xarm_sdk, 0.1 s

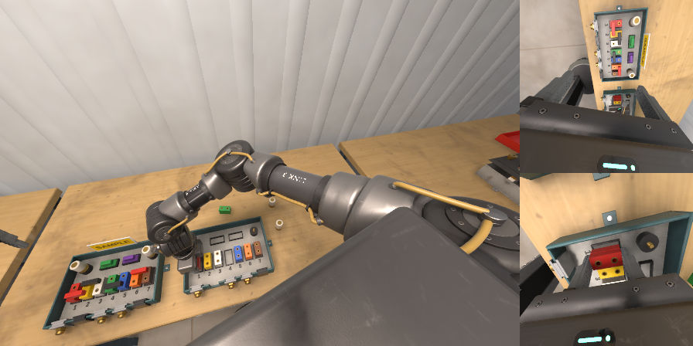R 399 73 53, 0 1 -100, 97 -26 0, 49. L 430 370 373, 0 0 -100, 84 -54 0, 110. Base. Head -28 49. Camera 119 -38 756, 58 -31 -75, -48 -88 0
right.set_servo_cartesian([398.9, 72.7, 52.9, -180.0, -0.3, 75.0])
right.set_gripper_position(381)
left.set_servo_cartesian([430.1, 369.7, 372.9, -180.0, 0.0, 57.3])
left.set_gripper_position(850)
base.move(0.0, 0.0, 0.0)
head.move(-28.5, 48.8)

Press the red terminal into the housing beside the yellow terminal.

right.set_servo_cartesian([398.7, 72.8, 53.3, -180.0, -0.3, 74.9])
right.set_gripper_position(307)
left.set_servo_cartesian([429.9, 370.3, 372.8, -180.0, 0.0, 57.3])
